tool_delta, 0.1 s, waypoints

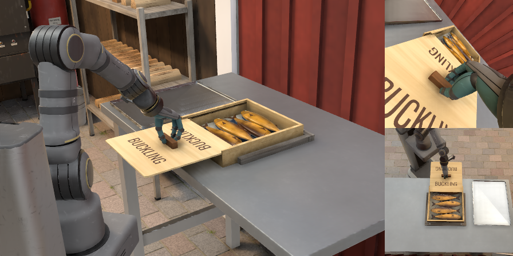R -99 604 1290, -4 100 1, 86 3 51, 13, tips 13 26 104, 17 52 106, 3 52 105. Base. Camera 1525, -2 41 91, 100 5 0

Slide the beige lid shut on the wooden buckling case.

R501563499499499500487t501516495i500490496m500495498 B500500500
